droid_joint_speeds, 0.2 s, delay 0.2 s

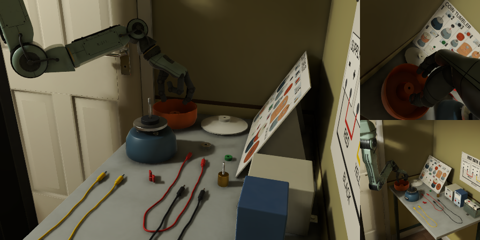R joints -46 2 104 -23 -77 38, 471 316 97, 1 -1 -100, 99 13 1, 60, tips 20 16 149, 31 95 150, 8 95 150, -13 49 80. Torso joints 758. Base. Camera 900 -730 485, -34 86 -38, 93 36 -1

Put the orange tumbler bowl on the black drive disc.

[0.00, 0.01, -0.01, 0.00, 0.01, 0.00, 0.48, 0.000, 0.000, 0.000, 0.000, 0.000, 0.000, 0.000, 0.000, 0.000, 0.000, 0.000, 0.000, 0.000, 0.000, 0.000, 0.00]
